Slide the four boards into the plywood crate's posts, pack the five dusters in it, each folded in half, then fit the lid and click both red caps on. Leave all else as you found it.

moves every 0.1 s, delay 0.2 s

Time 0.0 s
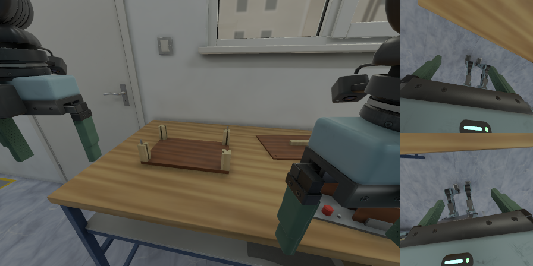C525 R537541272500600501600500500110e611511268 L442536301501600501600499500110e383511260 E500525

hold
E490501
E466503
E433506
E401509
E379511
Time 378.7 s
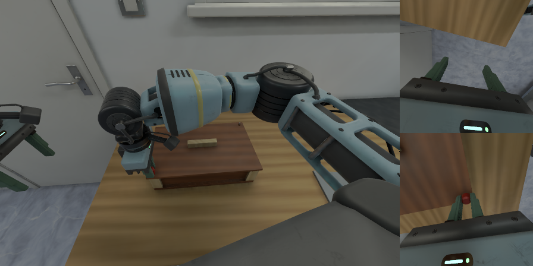C545 R465595305500600500508500400019e541538318 L406576295500600500508500400081e371515227 E482545

hold
hold
R500511500
R500512500
R500512500
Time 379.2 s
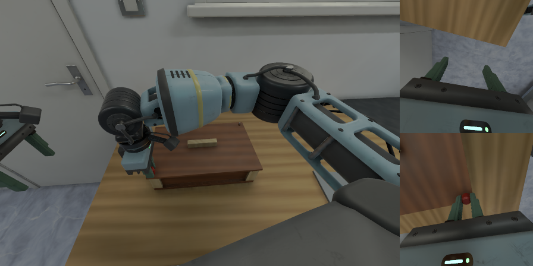C545 R464595305500600500508500400019e541538318 L406576295500600500508500400081e371515227 E482545

R500512499
R500513499
R500513499
R500513499
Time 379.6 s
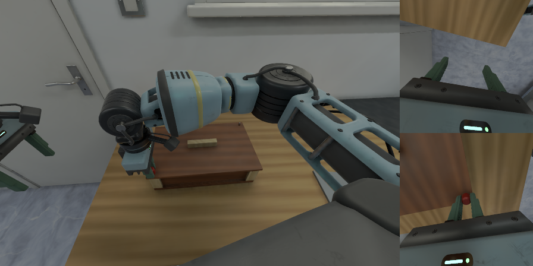C545 R464596305500600500508500400019e541539318 L406576295500600500508500400081e371515227 E482545

hold
R500513500
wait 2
R500511499
R500508499
R500506499
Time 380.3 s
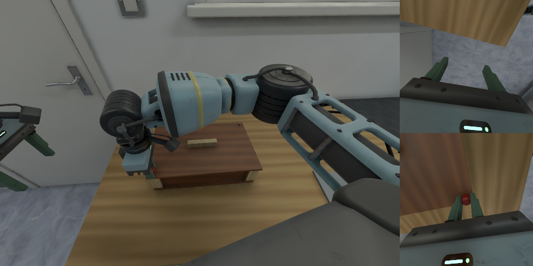C545 R464596305500600501508501400019e541539318 L406576295500600500508500400081e371515227 E482545

R500503499
R500502499
R500500499
hold
R500499499
hold
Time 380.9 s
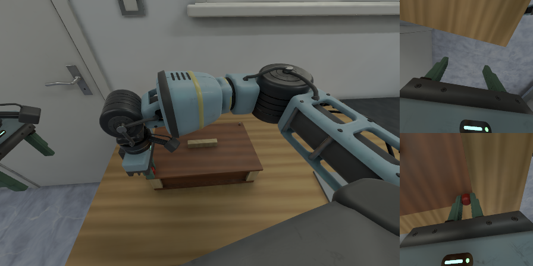C545 R465596305500600500508500400019e541539318 L406576295500600500508500400081e371515226 E482545

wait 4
R500500500500500500500
hold
hold
hold
R500500500500500500517
hold
hold
hold
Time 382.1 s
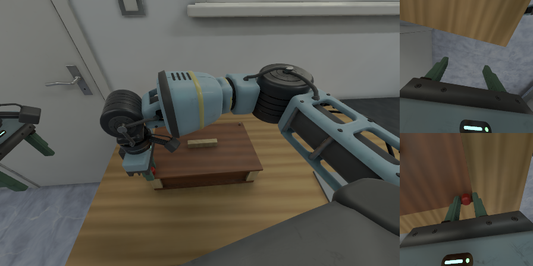C545 R465596305499600501508501400035e541539318 L406576295500600500508500400081e371515226 E482545

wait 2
R500489499500500499500
R502477500
R512472501
R526474502499501500500
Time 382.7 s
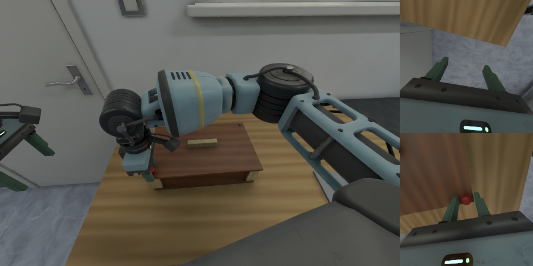C545 R465595305500600500508500400036e541538317 L406576295500600500508500400081e371515226 E482545

R539481504
R547490505
R550497505
R550500504
